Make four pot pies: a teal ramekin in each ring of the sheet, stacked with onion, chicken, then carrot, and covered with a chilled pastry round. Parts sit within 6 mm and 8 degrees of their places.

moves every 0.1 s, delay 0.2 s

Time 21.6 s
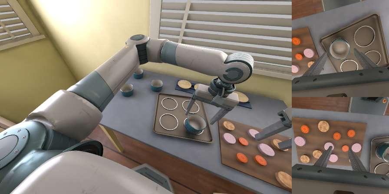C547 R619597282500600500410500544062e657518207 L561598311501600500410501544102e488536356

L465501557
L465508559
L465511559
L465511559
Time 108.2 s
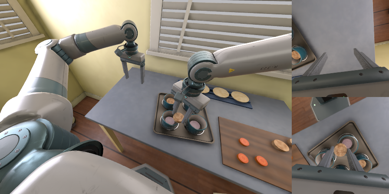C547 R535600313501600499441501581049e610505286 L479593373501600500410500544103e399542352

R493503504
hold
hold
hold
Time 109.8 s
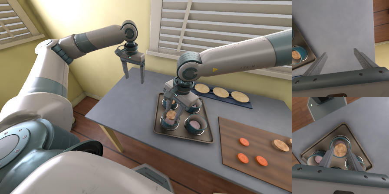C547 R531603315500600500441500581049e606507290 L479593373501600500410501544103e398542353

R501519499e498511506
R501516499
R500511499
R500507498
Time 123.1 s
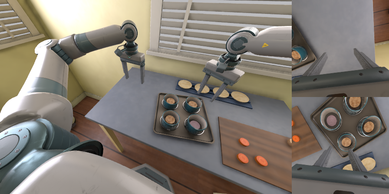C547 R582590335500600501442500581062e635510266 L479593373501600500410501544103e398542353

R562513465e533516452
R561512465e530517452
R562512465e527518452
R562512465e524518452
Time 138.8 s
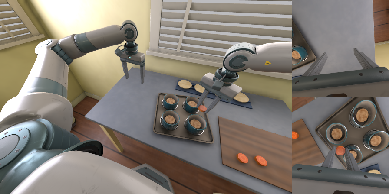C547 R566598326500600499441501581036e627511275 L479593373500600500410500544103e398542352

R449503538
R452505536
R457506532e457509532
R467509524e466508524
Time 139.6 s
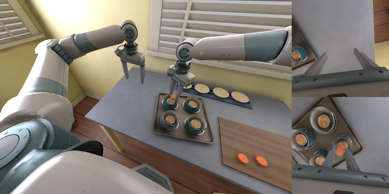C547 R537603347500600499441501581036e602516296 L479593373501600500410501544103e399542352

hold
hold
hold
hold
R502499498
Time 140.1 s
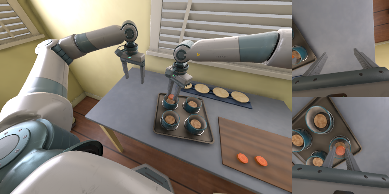C547 R536604348500600500441500581036e601517296 L479593373501600500410501544103e398542352

hold
hold
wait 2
R500509498
R499518498
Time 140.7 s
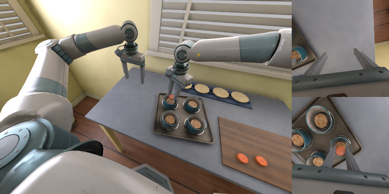C547 R537604348500600500441500581036e602517296 L479593373501600500410501544103e398542352

R499522498
R500517499
R501510499
R501505498
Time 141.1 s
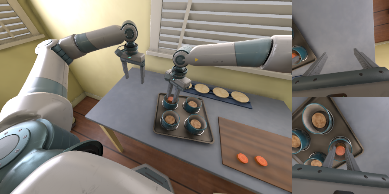C547 R536610348500600500441500581036e601520297 L479593373501600500410501544103e398542352

R500502498501501500500
R500500499501501500510
hold
R501500499500500500500
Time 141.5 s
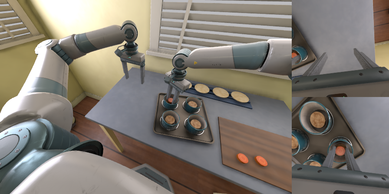C547 R536612347500600500442500581038e602521298 L479593373501600500410501544103e398542352

hold
hold
hold
R500487499
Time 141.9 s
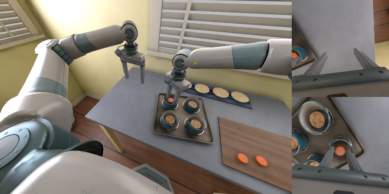C547 R536612347500600500442500581046e602521298 L479593373501600500410501544103e398542352

R500475498
R502459497
R505450492
R514449482e514470480
R524457470500500500503
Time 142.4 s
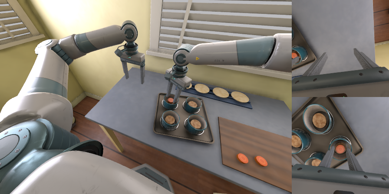C547 R537603347500600500442500581046e603515295 L479593373501600500410501544103e398542352

R535476459
R540493452
R543507449e546499463
R543513448
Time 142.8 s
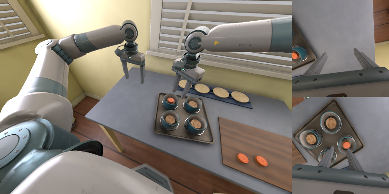C547 R545590337500600501442499581049e614507284 L479593373501600500410501544103e399542353

R543514447
R543514448
R543514447e542510454
R543515448e540511452
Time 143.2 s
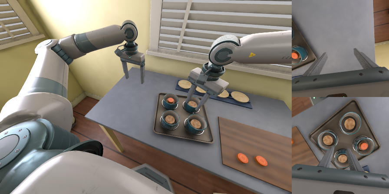C547 R560595320500600501442499581049e630509270 L479593373501600500410501544103e398542352

R543515448e539512448
R543514448e537515445
R543515448e535517441
R543514448e532520438
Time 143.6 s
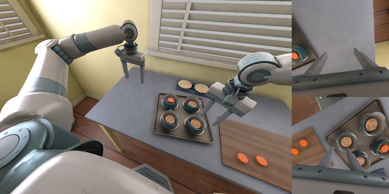C547 R575600303500600501442499581049e644513252 L479593373501600500410501544103e398542353

R543515448e529523435
R542515449e525524433
R538515453e520523436
R532513460
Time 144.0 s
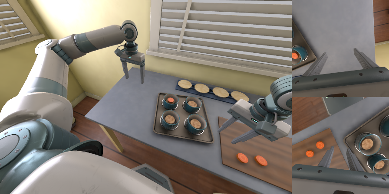C547 R588604288500600501442499581049e653518235 L479593373501600500410501544103e398542353

R523512471
R515510481
R507507490
hold
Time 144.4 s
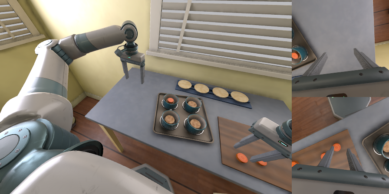C547 R601610274500600501442499581049e660527213 L479593374501600500410500544103e398542353

hold
hold
hold
hold
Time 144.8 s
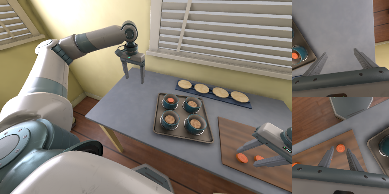C547 R602612272500600500442500581049e660528211 L479593374500600500410500544103e398542353

R499499500
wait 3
R500508500
R500517500
R500520500
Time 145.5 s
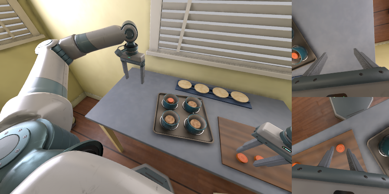C547 R602612272500600500442500581049e660528212 L479593374500600500410500544103e398542353

R500516500
R500510499
R499506499
hold
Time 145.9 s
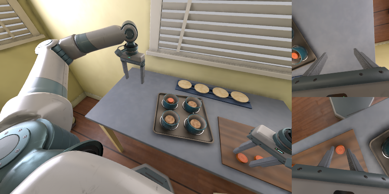C547 R602618272500600500442500581049e660531213 L479593374500600500410500544103e398542353

hold
hold
R500499499500500500485
hold
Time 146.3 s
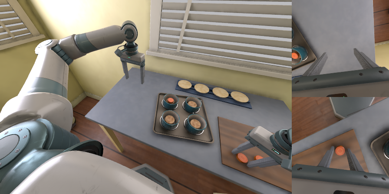C547 R602619272500600500442500581049e660532214 L479593374500600500410500544103e398542353

hold
hold
R499497499
R499488499
R499476499e498486496
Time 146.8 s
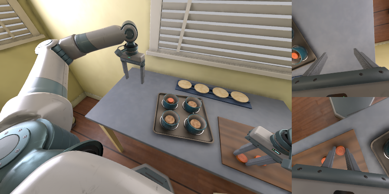C547 R602619272500600500442500581035e660532214 L479593374500600500410500544103e398542353

R496460501e495477499
R490450505e493470505
R476451514e490466525
R462460523e485463547
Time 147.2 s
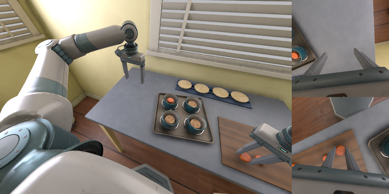C547 R601610273500600500442500581035e659525213 L479593374500600500410500544103e398542353

R450476530e479466567
R443490534e473472578
R441501535e468479581
R440504536e464485579
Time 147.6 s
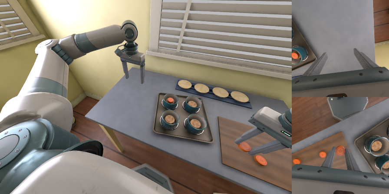C547 R589597281501600500442500581035e652513232 L479593374500600500410500544103e398542353

R440505535e460489575
R439505536e456493572
R439505536e453495567
R440505536e451498562
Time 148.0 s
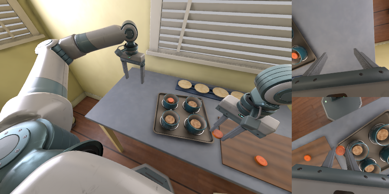C547 R568599293501600499442501581035e638507259 L479593373500600500410500544103e398542353

R440505536e449501557
R442505535e449503552
R447506532e453506544
R455506527e460507535
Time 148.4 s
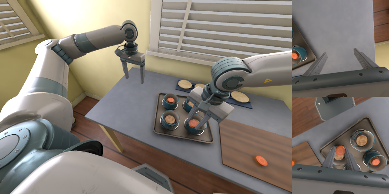C547 R547600305501600499442501581035e620506279 L479593373500600500410500544103e398542353

R467507519e470508525
R479507512e480508517
R489505506e491506509
hold
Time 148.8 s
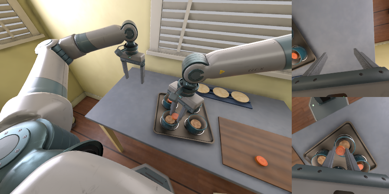C547 R532603314501600499442501581035e608508289 L479593373501600500410501544103e399542352

hold
hold
hold
hold
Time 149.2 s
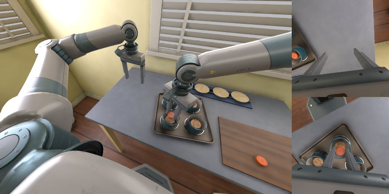C547 R530604315500600500442500581035e607509290 L479593373501600500410501544103e398542353

R501499498
R502499498
hold
hold
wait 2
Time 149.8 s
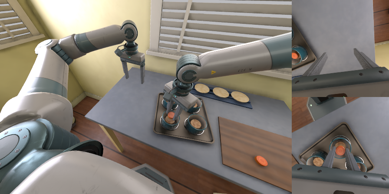C547 R531604315500600500442500581035e607509290 L479593373501600500410501544103e398542353

R500509498
R500518498
R500521498
R500517499
R500511499
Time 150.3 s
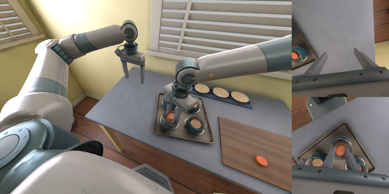C547 R531609315500600500442500581035e607512291 L479593373501600500410501544103e398542353

R500506499
hold
R500500498500500500510
hold
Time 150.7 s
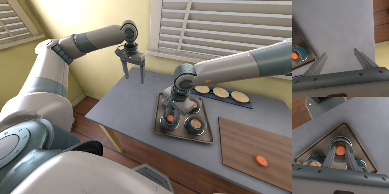C547 R531612315500600500442500581035e606514292 L479593373501600500410501544103e398542353

hold
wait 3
R501489499
R501476499
R503460498e505476487
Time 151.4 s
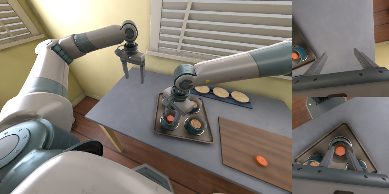C547 R531612315500600500442500581045e606513292 L479593373501600500410501544103e398542353

R507450495e508470481
R519449488e520471472
R533457481500500500503e533478464
R547476474e543491460
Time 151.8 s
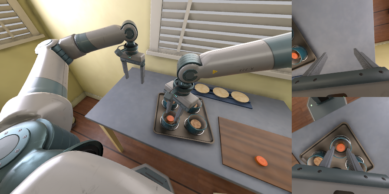C547 R532599314500600500442500581045e610504286 L479593373501600500410501544103e398542352

R555494470e549503458
R559508468e551512456
R559513468e550516454
R559514468e548519451
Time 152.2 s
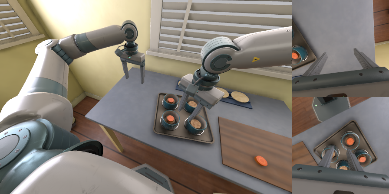C547 R548591307500600501441499581048e626503272 L479593373501600500410501544103e398542353

R559514468e546521447
R559515467e544522443
R559515467e541524439
R559514467e537525436
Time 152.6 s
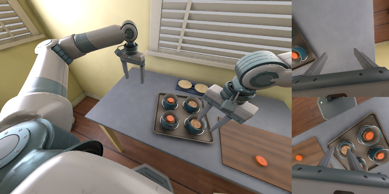C547 R568596296500600500441499581048e643509253 L479593373501600500410501544103e398542353

R559514468e533527433
R559514468e527528432
R559515468e522528431
R558515468e517528431
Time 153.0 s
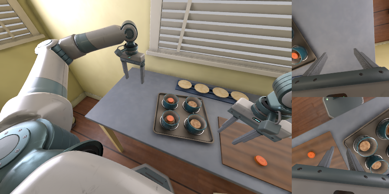C547 R589601286499600500442499581048e655519230 L479593373501600500410501544103e398542353

R557514469e512528433
R552514472e507526441
R545513476
R532512482
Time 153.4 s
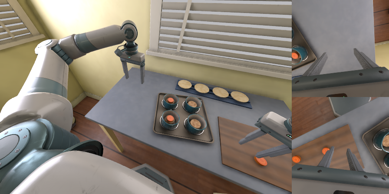C547 R606606277499600500441499581048e659526211 L479593374501600500410501544103e398542353

R521510488
R510506494
hold
R500500499
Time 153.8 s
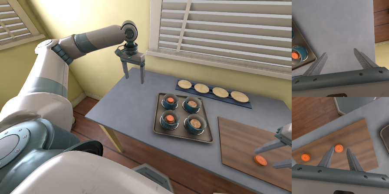C547 R620611270499600500442500581048e660534196 L479593374500600500410500544103e398542353

hold
hold
hold
hold
R499499500
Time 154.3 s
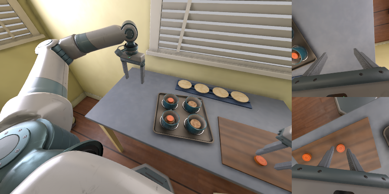C547 R620611270500600500442500581048e661534195 L479593374500600500410500544103e398542353

R498499501
hold
R499499500
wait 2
R500508499
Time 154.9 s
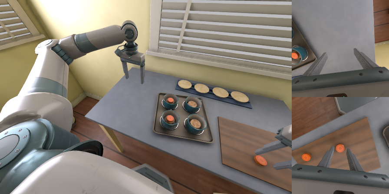C547 R620611270500600500442500581048e661534196 L479593374500600500410500544103e398542353

R500517499
R500520498
R500516499
R499510499
R499505499
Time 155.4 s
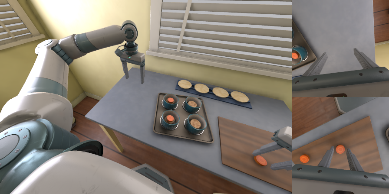C547 R620616270500600500442500581048e661536197 L479593374500600500410500544103e398542353

R499502499
hold
hold
R500500499500500500485
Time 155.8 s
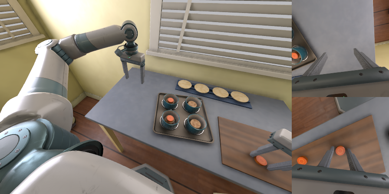C547 R620619270500600500442500581048e661537197 L479593374500600500410500544103e398542353

hold
hold
hold
R499498499
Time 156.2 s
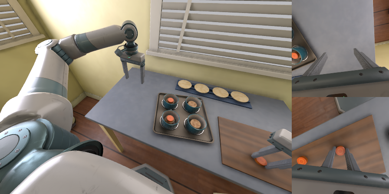C547 R620619270500600500442500581035e661537197 L479593374500600500410500544103e398542353

R499489499
R499477500
R498462502e498484501
R494452507e498478507
R486451518e497471525
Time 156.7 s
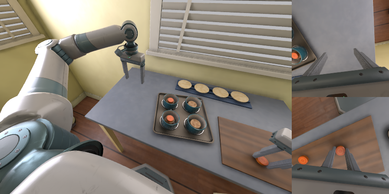C547 R620614270500600500442500581035e661535196 L479593374500600500410500544103e398542353

R478457531e496468543
R470473542e494469559
R465487549e491473568
R462498552e488479572
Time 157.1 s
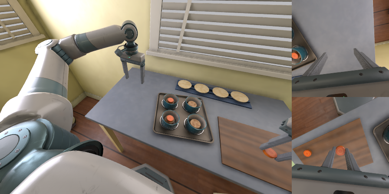C547 R615599277500600500442500581035e659524208 L479593374500600500410500544103e398542353

R461502553e484483573
R462504553e481488571
R462504553e478491568
R462504553e475494565
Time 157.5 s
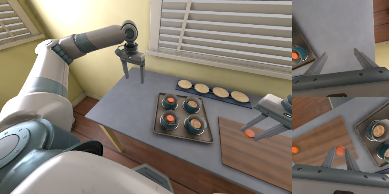C547 R603598295500600499442501581035e654517232 L479593374500600500410500544103e398542353

R462504553e472496563
R462504553e469498561
R462504553e467500558
R462504553e465503556
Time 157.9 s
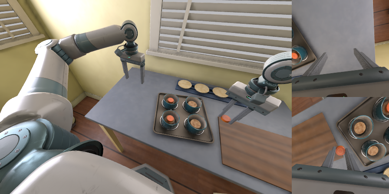C547 R589599313500600499442501581035e644515255 L479593373500600500410500544103e398542353

R463504552e464505552
R467505547e466507546
R472506539e470508538
R480506528e478508527
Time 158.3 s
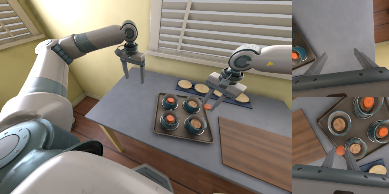C547 R576601331500600499442501581035e631516273 L479593373500600500410500544103e398542352

R487507518e485507518
R494504509
R498502503
hold
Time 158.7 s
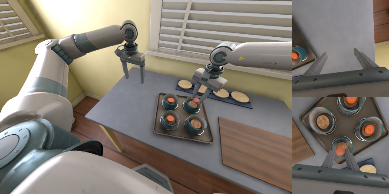C547 R569604341500600499442501581035e625518280 L479593373501600500410500544103e398542352

hold
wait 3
R501499498
R502499498
hold
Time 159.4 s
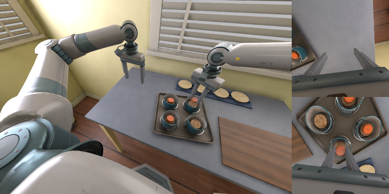C547 R569604342500600500442500581035e625518280 L479593373501600500410501544103e398542352

hold
hold
R500509498
R499517498
R499521498
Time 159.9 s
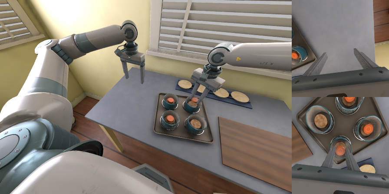C547 R569604342500600500442500581035e625518280 L479593373501600500410501544103e398542352

R500517499
R500510499
R500506499
hold
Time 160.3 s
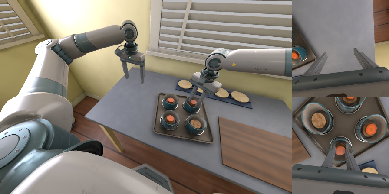C547 R569611342500600500442500581035e625522281 L479593373501600500410501544103e398542352

R500501499501500500510
hold
R501499498
hold
